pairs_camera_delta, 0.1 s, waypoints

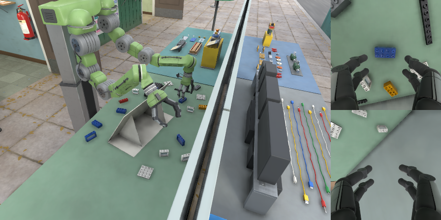R 25 43 932, 56 82 7, 80 -56 22, 60, tips 18 -38 146, 18 38 147, -18 38 147, -18 -38 147. L 146 -117 1490, -4 79 61, 64 -45 62, 83, tips 18 50 147, 18 -49 146, -18 -50 147, -18 49 147. Base. Camera 880, 5 -79 -61

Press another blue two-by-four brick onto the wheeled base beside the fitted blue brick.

R: position x=+0 y=+0 z=+0 grip=-1 thumb thumb_x=+0 thumb_y=+0 thumb_z=+0 index index_x=+0 index_y=+0 index_z=+0 middle middle_x=+0 middle_y=+0 middle_z=+0 ring ring_x=+0 ring_y=+0 ring_z=+0 | L: position x=-1 y=+24 z=+18 rotation rx=+0.1 ry=-0.3 rz=-0.3 grip=-8 thumb thumb_x=+0 thumb_y=-5 thumb_z=+0 index index_x=+0 index_y=+5 index_z=+0 middle middle_x=+0 middle_y=+5 middle_z=+0 ring ring_x=+0 ring_y=-5 ring_z=+0 | base forward=+0 left=+0 turn_left=+0.0
